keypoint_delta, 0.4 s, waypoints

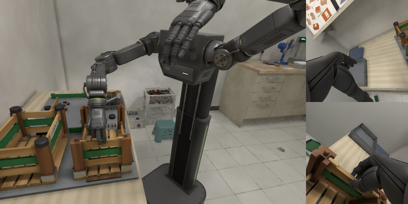R -155 399 511, 1 100 -2, 20 -2 -98, 5, tips 13 30 105, 20 47 105, 5 48 105, -9 36 47, -18 35 43. L 67 71 397, 0 100 0, 72 0 69, 81, tips 13 10 103, 18 -89 104, 3 -90 105, -11 -90 102, -24 -88 86. Base. Camera 570, 3 42 91, 100 -7 0

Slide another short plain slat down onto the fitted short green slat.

R500502500499500506501499494t500497500i500504500m500504500r500500500l500500500 L500500500500500501500500501 B500500500
